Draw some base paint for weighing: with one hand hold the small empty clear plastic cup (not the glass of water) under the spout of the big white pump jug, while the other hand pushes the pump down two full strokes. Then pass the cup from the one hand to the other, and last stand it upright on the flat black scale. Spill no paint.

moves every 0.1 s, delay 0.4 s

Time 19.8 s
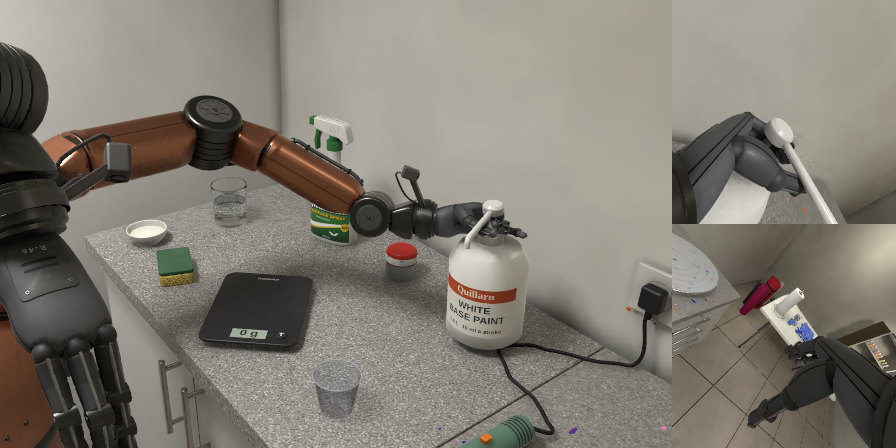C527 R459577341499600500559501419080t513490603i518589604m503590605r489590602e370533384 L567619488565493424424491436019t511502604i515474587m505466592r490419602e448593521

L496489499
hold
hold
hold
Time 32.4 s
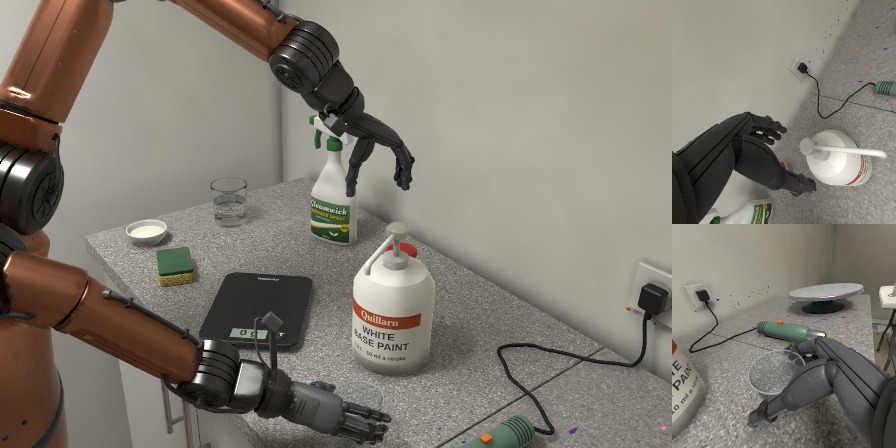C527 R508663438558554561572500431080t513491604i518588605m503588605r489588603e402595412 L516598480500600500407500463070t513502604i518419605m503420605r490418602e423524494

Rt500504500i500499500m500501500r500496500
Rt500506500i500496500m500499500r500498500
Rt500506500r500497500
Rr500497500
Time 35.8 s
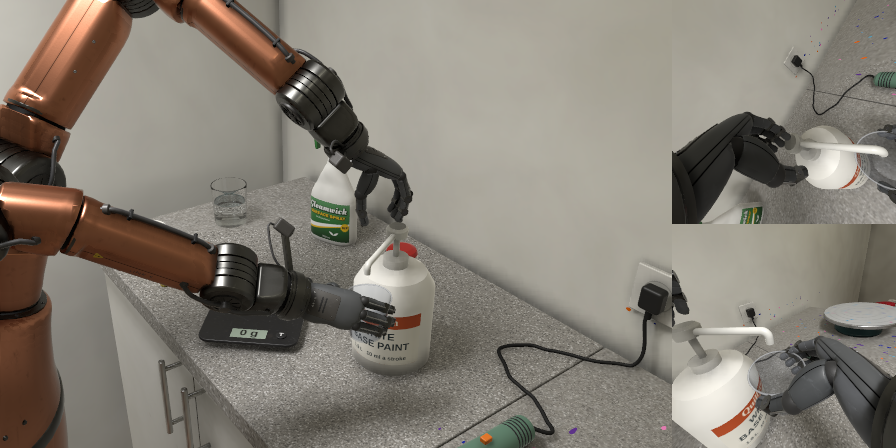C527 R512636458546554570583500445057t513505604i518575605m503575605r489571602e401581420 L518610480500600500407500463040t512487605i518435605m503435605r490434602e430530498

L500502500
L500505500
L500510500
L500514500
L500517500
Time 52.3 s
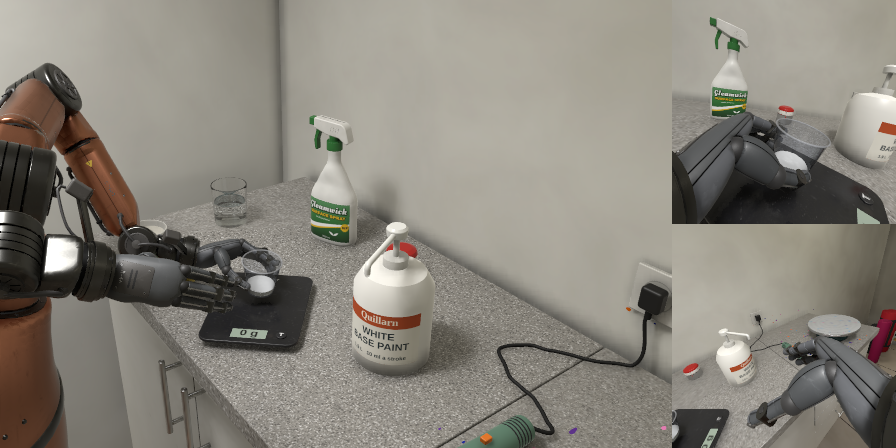C527 R457608431534555577592500460080t513489603i518587605m503589605r489590602e368538373 L467658517576541449438521424058t512493605i517420607m503425605r489426602e375586542

Li500498499
hold
hold
hold
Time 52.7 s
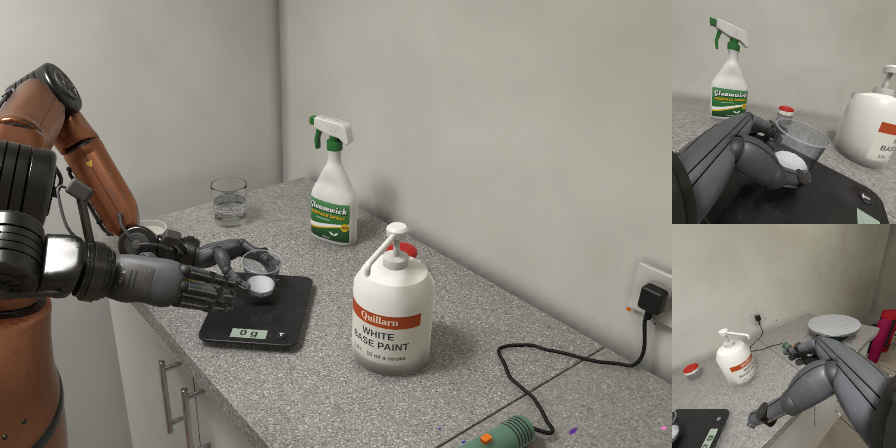C527 R457608431534555577592500460080t513489603i518587605m503589605r489590602e368538373 L467658517576541449438521424057t512493605i517420607m503425605r489426602e375586542

hold
hold
hold
hold
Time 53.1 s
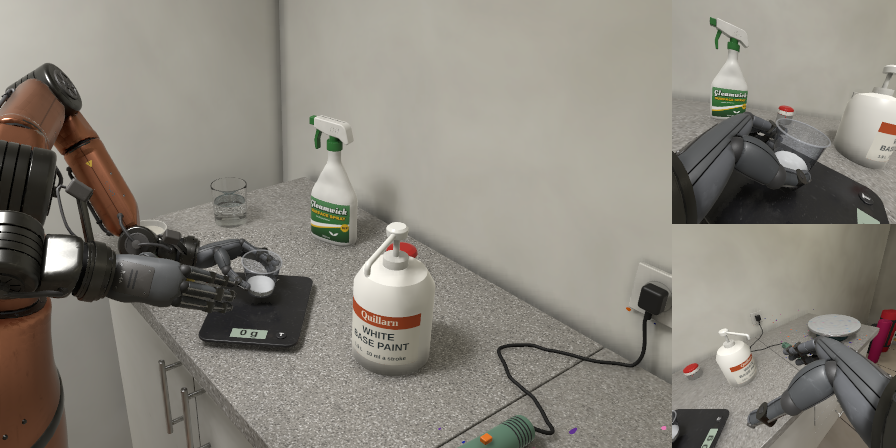C527 R457608431534555577592500460080t513489603i518587605m503589605r489590602e368538373 L467658517576541449438521424058t512493605i517420607m503425605r489426602e375586542

hold
hold
hold
hold
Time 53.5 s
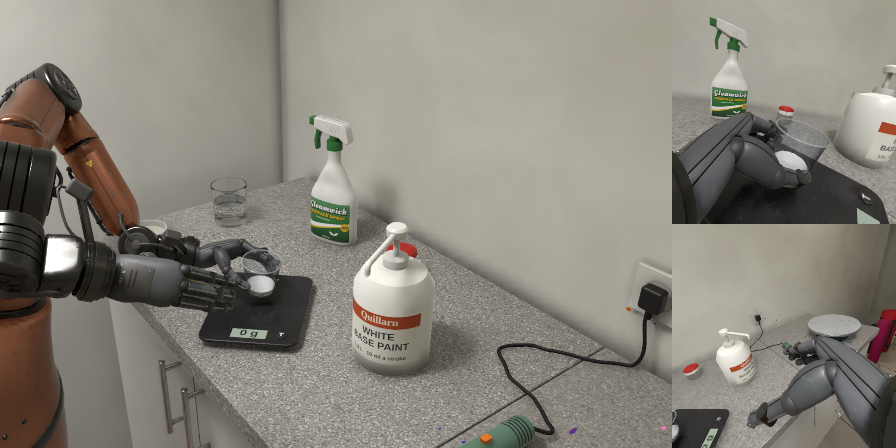C527 R457608431534555577592500460080t513489603i518588605m503589605r489590602e368538373 L467658517576541449438521424058t512493605i517420607m503425605r489426602e375586542

Li500499499
Li500499499
Li500499499
hold
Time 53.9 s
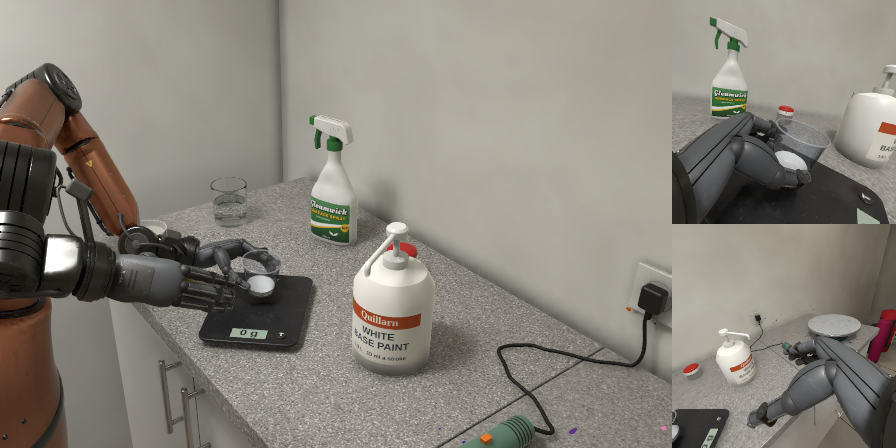C527 R457608431534555577592500460080t513489603i518588605m503589605r489590602e368538373 L467658517576541449438521424058t512493605i517420607m503425605r489426602e375586542

Li500498499
hold
hold
hold
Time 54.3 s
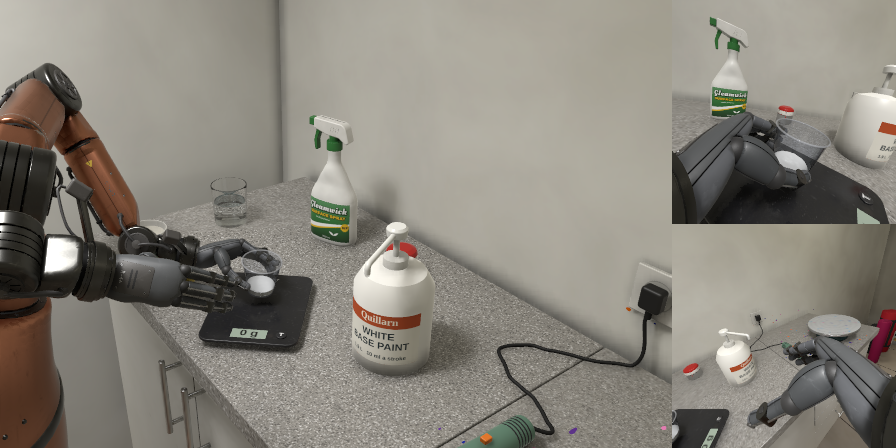C527 R457608431534555577592500460080t513489603i518588605m503589605r489590602e368538373 L467658517576541449438521424057t512493605i517420607m503425605r489426602e375586542

hold
hold
hold
hold
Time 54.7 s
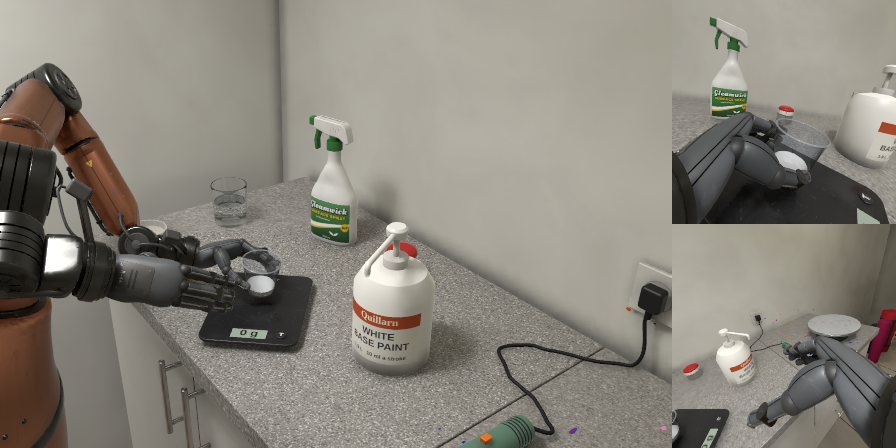C527 R457608431534555577592500460080t513489603i518588605m503589605r489590602e368538373 L467658517576541449438521424058t512493605i517420607m503425605r489426602e375586542

hold
hold
hold
hold
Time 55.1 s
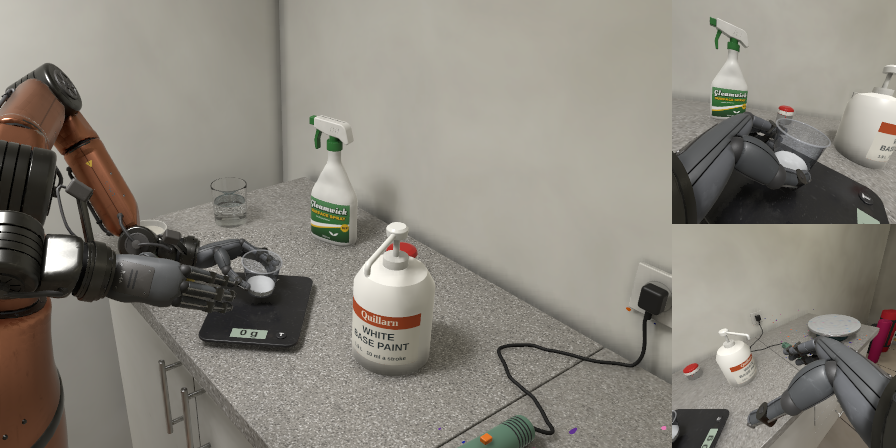C527 R457608431534555577592500460080t513489603i518588605m503589605r489590602e368538373 L467658517576541449438521424058t512493605i517420607m503425605r489426602e375586542

hold
hold
hold
hold
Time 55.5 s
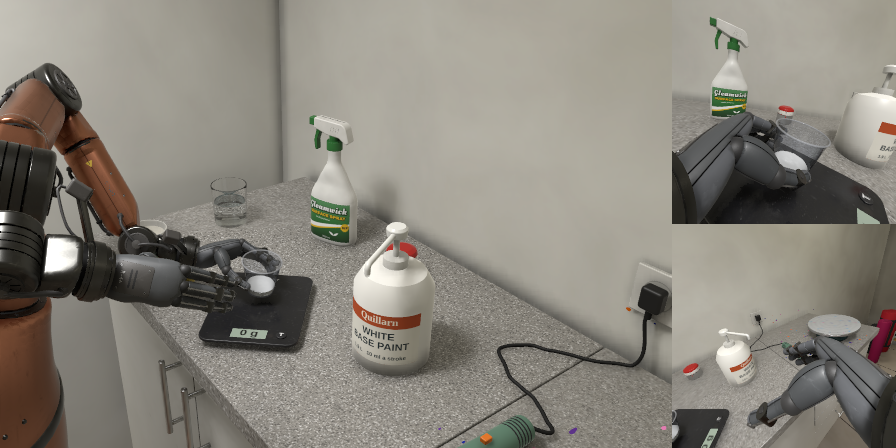C527 R457608431534555577592500460080t513489603i518588605m503589605r489590602e368538373 L467658517576541449438521424058t512493605i517420607m503425605r489426602e375586542

Li501499499
Li501499499
Li500499499
Li500499499
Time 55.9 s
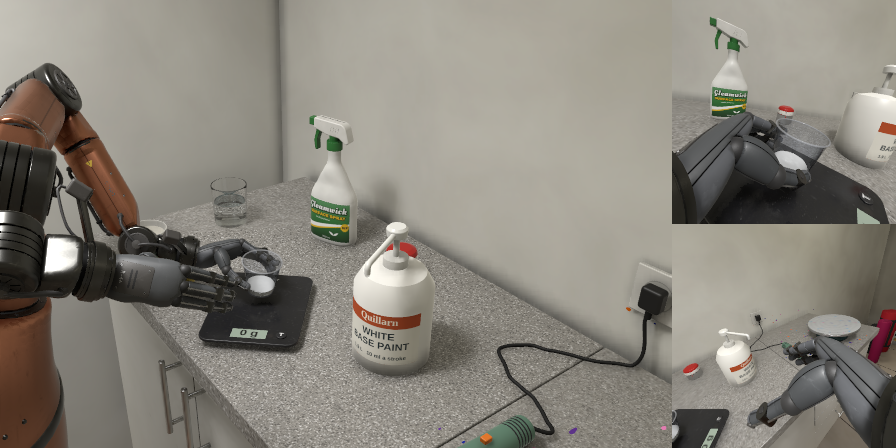C527 R457608431534555577592500460080t513489603i518588605m503589605r489590602e368538373 L467658517576541449438521424058t512493605i517420607m503425605r489426602e375586542

Li500499499
Li500499499
Li500498499
hold
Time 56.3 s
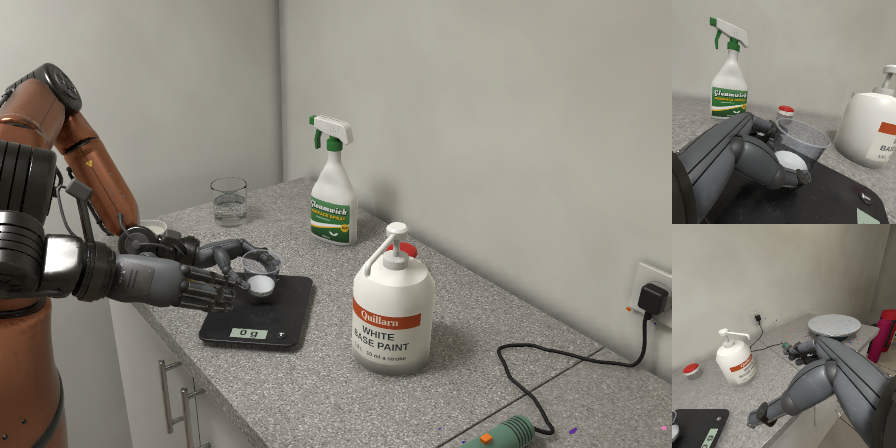C527 R457608431534555577592500460080t513489603i518588605m503589605r489590602e368538373 L467658517576541449438521424057t512493605i518420607m503425605r489426602e375586542

hold
hold
hold
hold
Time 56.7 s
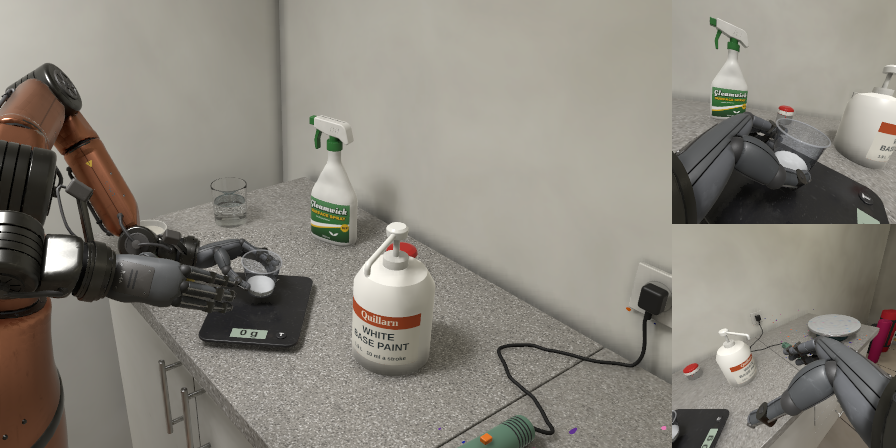C527 R457608431534555577592500460080t513489603i518588605m503589605r489590602e368538373 L467658517576541449438521424057t512493605i517420607m503425605r489426602e375586542

hold
hold
hold
hold
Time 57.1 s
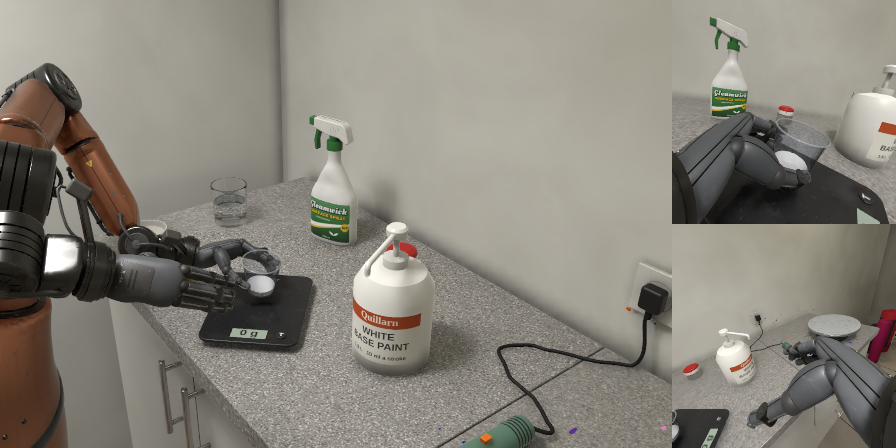C527 R457608431534555577592500460080t513489603i518588605m503589605r489590602e368538373 L467658517576541449438521424057t512493605i517420607m503425605r489426602e375586542

hold
hold
hold
Li500499499
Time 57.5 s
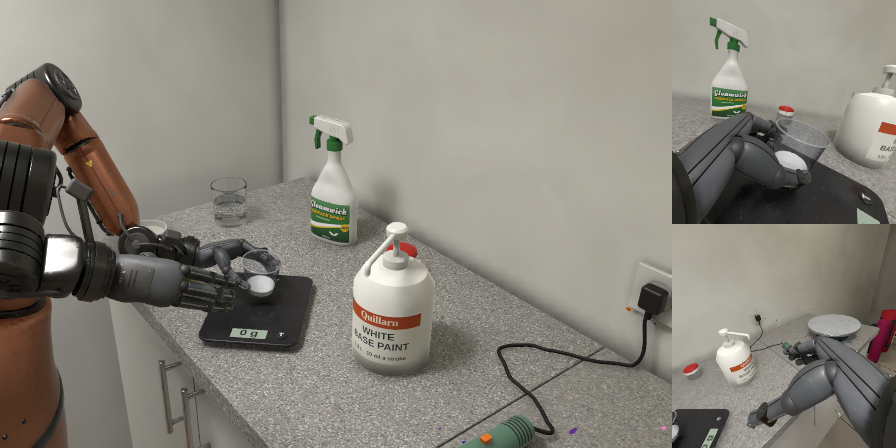C527 R457608431534555577592500460080t513489603i518588605m503589605r489590602e368538373 L467658517576541449438521424058t512493605i517420607m503425605r489426602e375586542

Li500499499
Li500499499
Li500499499
Li500498499
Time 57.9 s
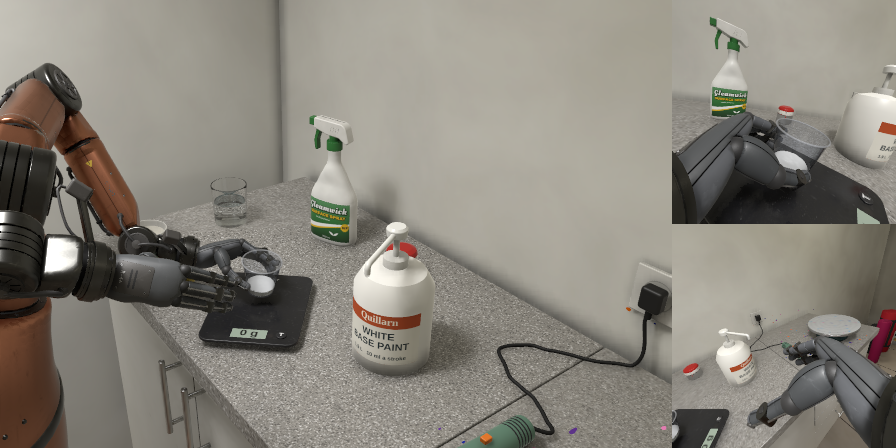C527 R457608431534555577592500460080t513489603i518588605m503589605r489590602e368538373 L467658517576541449438521424058t512493605i517420607m503425605r489426602e375586542

hold
hold
L500500500499499500500
L499502500498497499500
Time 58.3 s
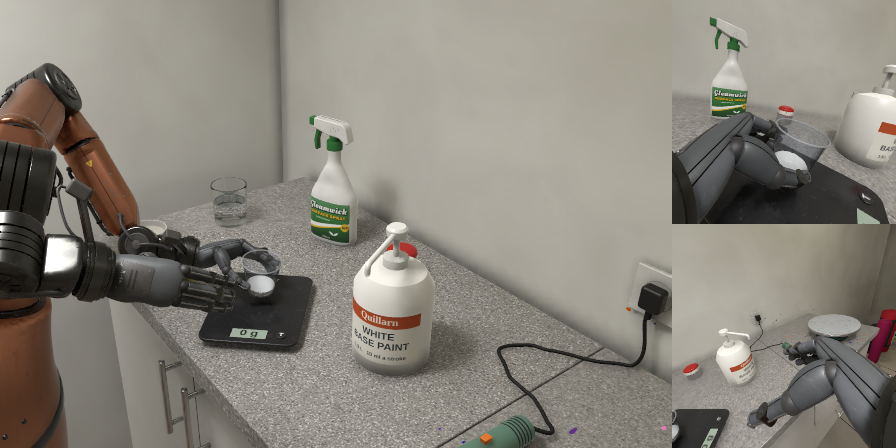C527 R457608431534555577592500460080t513489603i518588605m503589605r489590602e368538373 L467658517576541449438521424057t512493605i517420607m503425605r489426602e375586542

L498503500498496498500e500509500
L498504500497495497500
L498505499497495497500e503510501
L498505499497495497500e505510501
